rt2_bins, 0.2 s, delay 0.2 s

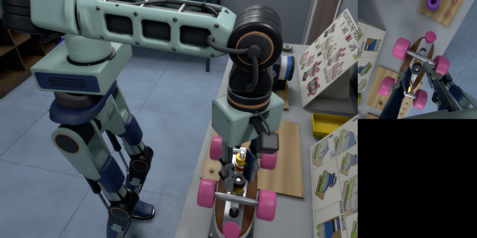R 494 -377 253, 1 2 -100, -82 -57 -2, 36. Base. Camera 462 -741 684, -17 76 -63, 98 18 -4

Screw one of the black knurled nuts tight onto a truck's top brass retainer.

0 128 128 128 128 128 176 189 128 128 128
